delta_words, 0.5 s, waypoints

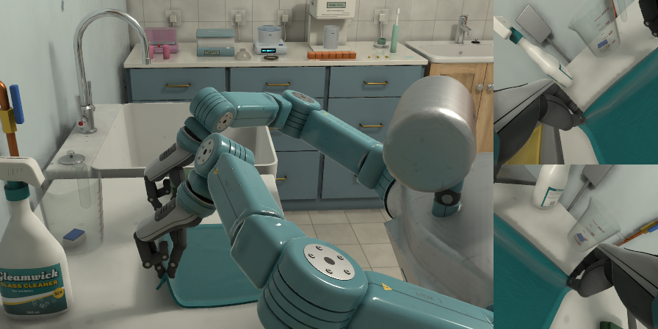R -156 512 925, 5 100 1, -99 5 -10, 0, tips 16 41 123, 17 56 124, 7 45 63. L -131 508 711, 3 100 1, 99 -3 10, 0, tips 15 -38 125, 16 -52 126, 6 -44 63. Camera 567, 0 41 91, 100 0 0

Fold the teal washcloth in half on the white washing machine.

R right 2 up 3 away 1 tipaway 0t504534480i507466480m500500500 L right 2 up 3 tipaway 0 open 1t506458476i510541473m500500499
